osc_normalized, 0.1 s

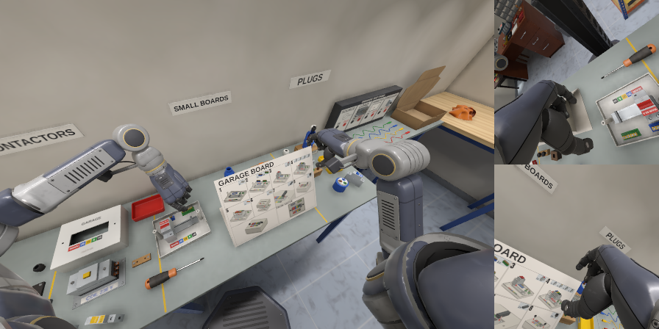R 467 -286 347, 38 5 -92, 91 14 38, 40, tips 15 9 124, 15 84 125, 6 44 74, -10 41 66, -22 40 59. L 432 168 240, 30 -4 -95, 84 49 24, 46, tips 15 -5 124, 15 -89 125, 6 -43 74, -10 -41 66, -21 -39 59. Base. Camera 111 -12 726, 66 -10 -74, -15 -99 0

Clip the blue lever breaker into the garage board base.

[0.000, 0.000, 0.000, 0.000, 0.000, 0.000, 0.17, 0.000, 0.000, 0.000, 0.000, 0.000, 0.000, 0.000, 0.000, 0.000, 0.000, 0.000, 0.000, 0.000, 0.000, 0.000, 0.016, -0.107, 0.106, -0.038, -0.010, 0.038, 0.04, 0.000, 0.000, 0.000, 0.000, 0.000, 0.000, 0.000, 0.000, 0.000, 0.000, 0.000, 0.000, 0.000, 0.000, 0.000, 0.000, 0.000, 0.000]
